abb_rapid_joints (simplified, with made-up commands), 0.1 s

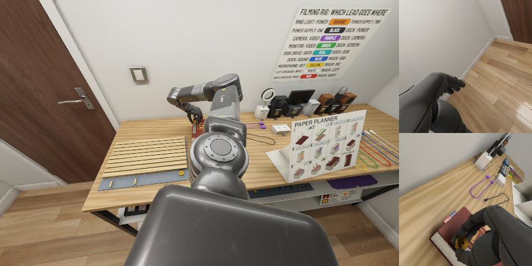R joints 94 93 -117 76 -111 94 -43, 185 -725 86, 0 0 -100, -88 -48 0, 17, tips 14 29 124, 24 61 125, 6 61 125, -10 40 61, -21 40 56. L joints 29 119 20 117 120 -86 33, 271 340 515, 0 0 -100, -100 0 0, 96, tips 15 12 123, 21 -106 124, 4 -106 125, -13 -107 122, -28 -104 102. Torso joints 345. Base. Head -77 44. Camera 12 -81 621, 15 -70 -69, -97 -22 1
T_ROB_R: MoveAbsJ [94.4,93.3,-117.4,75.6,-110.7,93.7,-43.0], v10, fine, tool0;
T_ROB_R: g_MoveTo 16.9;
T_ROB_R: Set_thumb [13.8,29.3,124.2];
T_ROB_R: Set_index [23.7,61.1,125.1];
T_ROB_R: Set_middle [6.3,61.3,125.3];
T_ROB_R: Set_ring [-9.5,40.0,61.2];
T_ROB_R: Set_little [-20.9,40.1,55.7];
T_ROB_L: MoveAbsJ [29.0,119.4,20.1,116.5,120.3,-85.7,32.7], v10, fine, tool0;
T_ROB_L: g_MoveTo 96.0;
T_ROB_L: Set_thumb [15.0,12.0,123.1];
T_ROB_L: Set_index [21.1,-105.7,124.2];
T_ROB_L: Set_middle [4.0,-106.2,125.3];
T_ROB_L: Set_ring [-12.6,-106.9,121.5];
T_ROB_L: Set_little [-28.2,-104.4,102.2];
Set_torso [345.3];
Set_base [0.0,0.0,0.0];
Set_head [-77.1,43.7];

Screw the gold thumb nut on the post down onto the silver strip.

T_ROB_R: MoveAbsJ [90.7,85.2,-118.0,58.2,-93.9,98.4,-30.3], v800, fine, tool0;
T_ROB_R: g_MoveTo 1.8;
T_ROB_R: Set_thumb [16.8,40.3,121.2];
T_ROB_R: Set_index [22.7,56.1,124.1];
T_ROB_R: Set_middle [6.3,56.3,123.3];
T_ROB_R: Set_ring [-9.5,40.0,58.2];
T_ROB_R: Set_little [-20.9,40.1,54.2];
T_ROB_L: MoveAbsJ [29.1,119.3,20.1,116.6,120.3,-85.7,32.7], v10, fine, tool0;
